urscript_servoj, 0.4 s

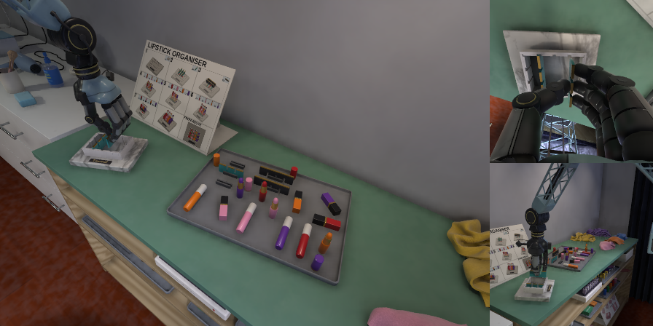R joints -49 54 -34 106 42 33 60, 663 225 100, 5 -9 -99, 35 -93 10, 0, tips 0 -12 176, 30 11 178, 0 11 178, -30 10 178. Torso joints 642. Camera 224 -422 581, 70 30 -65, 45 -89 8
servoj([-0.8535, 0.9375, -0.5983, 1.8511, 0.7300, 0.5718, 1.0402])
rq_move(255)
set_thumb([0.000, -0.012, 0.176])
set_index([0.030, 0.011, 0.178])
set_middle([0.000, 0.011, 0.178])
set_ring([-0.030, 0.010, 0.178])
set_torso([0.642])

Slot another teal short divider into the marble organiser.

servoj([-0.8721, 0.9644, -0.6082, 1.8358, 0.7168, 0.5685, 1.0565])
set_thumb([0.000, -0.002, 0.172])
set_index([0.030, 0.006, 0.176])
set_middle([0.000, 0.006, 0.176])
set_ring([-0.030, 0.006, 0.176])
